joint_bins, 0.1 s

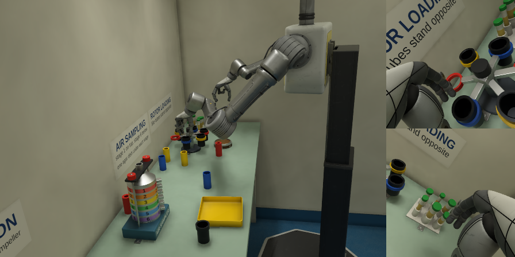R joints 31 72 -53 118 36 -52 57, 599 -351 1052, -1 0 -100, 99 15 -1, 64, tips 12 11 134, 26 91 136, 7 91 136, -11 43 71. L joints 37 25 -54 94 18 -66 48, 665 51 965, 0 -1 -100, -95 30 -1, 55, tips 13 -15 134, 26 -86 135, 7 -87 136, -12 -46 61. Torso joints 925. Base. Camera -153 1537 1589, 43 -84 -33, -90 -43 -8

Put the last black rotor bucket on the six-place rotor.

128 128 128 127 128 128 128 156 128 128 128 128 128 128 128 128 128 128 128 128 121 137 129 140 126 125 133 175 128 129 128 128 127 128 128 127 128 129 128 130 129 128 128 128
